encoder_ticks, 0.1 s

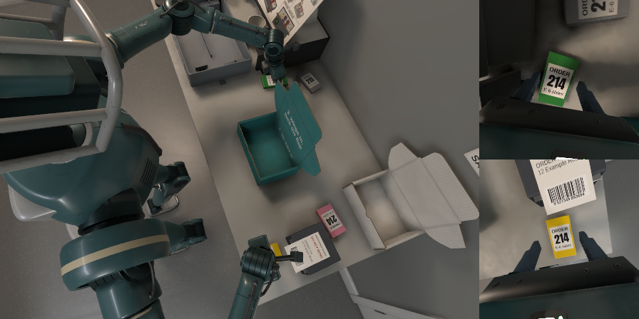R joints 29 83 -45 134 61 -73 53, 356 -325 867, 29 -2 -96, -2 -100 1, 75. L joints 81 32 -97 57 85 -64 22, 636 268 824, 22 -1 -97, -9 -100 -1, 72. Torso joints 370. Base. Camera 224 -282 1682, 18 30 -94, 94 -34 7
2378,2991,1539,3574,2740,1212,2657,75,2972,2415,939,2701,3013,1320,2298,72,370,0,0,2048

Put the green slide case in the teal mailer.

2378,2990,1539,3574,2740,1212,2657,75,2962,2409,940,2690,3014,1328,2288,72,370,0,0,2048
